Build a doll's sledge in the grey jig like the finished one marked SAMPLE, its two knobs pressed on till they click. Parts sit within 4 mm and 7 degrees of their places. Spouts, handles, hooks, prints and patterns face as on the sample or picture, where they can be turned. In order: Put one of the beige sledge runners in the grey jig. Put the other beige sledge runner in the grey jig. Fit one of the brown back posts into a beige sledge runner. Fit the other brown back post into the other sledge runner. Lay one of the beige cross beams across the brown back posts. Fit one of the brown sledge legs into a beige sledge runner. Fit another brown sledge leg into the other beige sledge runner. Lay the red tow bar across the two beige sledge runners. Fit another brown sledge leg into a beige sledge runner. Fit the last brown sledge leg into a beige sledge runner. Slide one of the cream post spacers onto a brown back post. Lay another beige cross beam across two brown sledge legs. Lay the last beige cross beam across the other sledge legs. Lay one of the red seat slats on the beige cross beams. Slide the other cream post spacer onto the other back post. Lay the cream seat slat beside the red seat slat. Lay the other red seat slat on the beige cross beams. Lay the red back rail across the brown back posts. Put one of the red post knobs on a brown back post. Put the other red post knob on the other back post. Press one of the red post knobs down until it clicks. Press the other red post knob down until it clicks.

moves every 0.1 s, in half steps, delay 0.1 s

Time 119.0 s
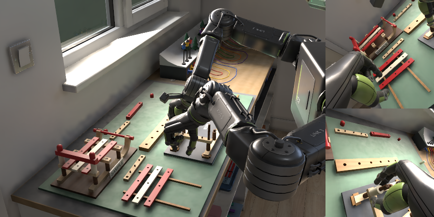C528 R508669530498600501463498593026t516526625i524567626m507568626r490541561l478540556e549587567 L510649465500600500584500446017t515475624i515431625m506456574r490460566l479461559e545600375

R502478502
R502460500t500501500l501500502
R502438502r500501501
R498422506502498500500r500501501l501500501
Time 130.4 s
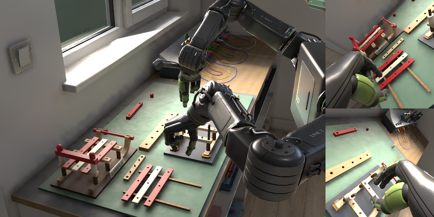C528 R513646533500600500499500600024t515527625i524566626m506566625r490540566l479540559e555570565 L510649465500600500584500445017t515475624i515431625m506456574r490460566l479461559e545600376

R459530471500464500500
R459530471500464500500
R457530471500462502500
R457530471498462502500
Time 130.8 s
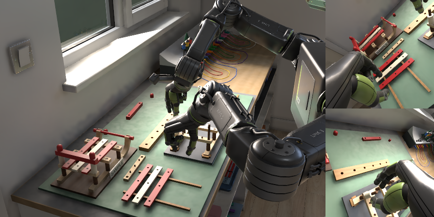C528 R503653526500600501470499595025t515527625i524566626m506566625r490540566l479540559e551575560 L510649465500600500584500446017t515475624i515431625m506456574r490460566l479461559e545600376

R459528473498464500500e484534494
R459528473500464500500e482546500
R459530471500464502500e484544498
R457530471498464502500
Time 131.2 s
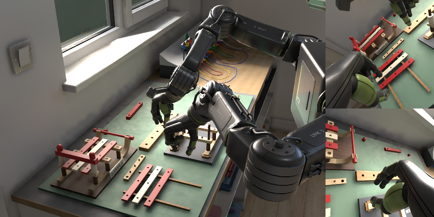C528 R493660520500600500444500583025t515527625i524566626m506566625r490540566l479540559e547582558 L510649465500600500584500446017t515475624i515431625m506456574r490460566l479461559e545600375

R457530473498462502500
R459530473500462502500
R459530471500464500500
R457528471500464500500
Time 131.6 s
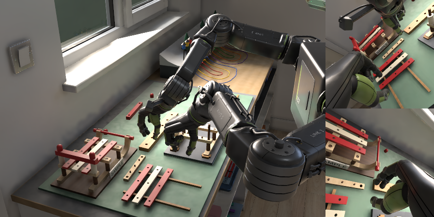C528 R483667513500600500423500564025t515527625i524566626m506566625r490540566l479540559e545589555 L510649465500600500584500446017t515475624i515431625m506456574r490460566l479461559e545600375

R457530473498464502500
R463540475498466502500
R470554481500474502500
R482556488500484502500e492552488
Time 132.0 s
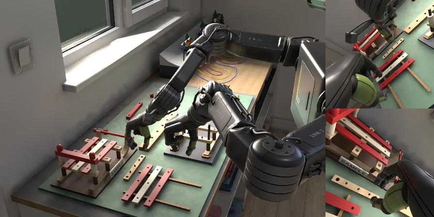C528 R474676507500600500409500542025t515527625i524566626m506566625r490540566l479540559e542596552 L510649465500600500584500446017t515475624i515431625m506456574r490460566l479461559e545600375

R494546496498492500500
R500528502
R502510502
hold
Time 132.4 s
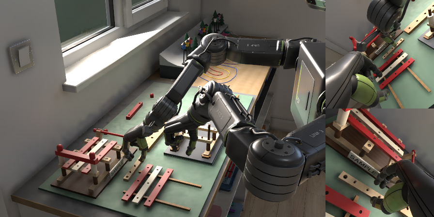C528 R472685506501600500407501536025t515527625i524566626m506566625r490540566l479540559e541604550 L510649465500600500584500446017t515475624i515431625m506456574r490460566l479461559e545600375

hold
R502508502500502502500
R502516502
R502516500
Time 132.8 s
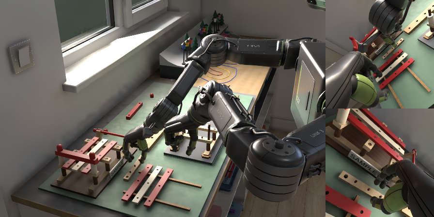C528 R472686506500600500407500537025t515527625i524566626m506566625r490540566l479540559e541605550 L510649465500600500584500445017t515475624i515431625m506456574r490460566l479461559e545600375

R500512500e500520500 Le500500498
R502512500e502524504
R502510502e502522504
R502504502
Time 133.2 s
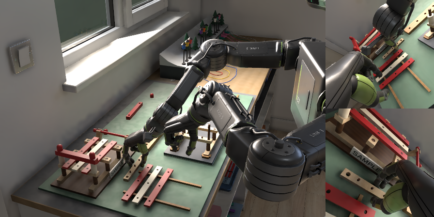C528 R472690506500600500407500537025t515527625i524566626m506566625r490540566l479540559e541609550 L510649465500600500584500446017t515475624i515431625m506456574r490460566l479461559e545600375

hold
hold
Rt500506500i500494500m500495500
hold
Ri500494500
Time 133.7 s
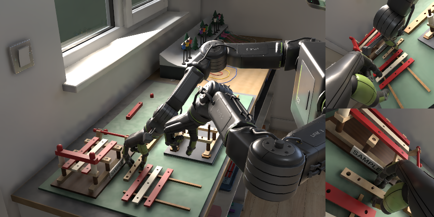C528 R472690506500600500407500537023t515527625i524565626m506566625r490540566l479540559e541610550 L510649465500600500584500445017t515475624i515431625m506456574r490460566l479461559e545600375

Rt500507499i500494499m500495500
Rt500502499i500499499m500495500
Rt500503499i500498499m500499500
Rt501510498i499496499m500498499r500500499
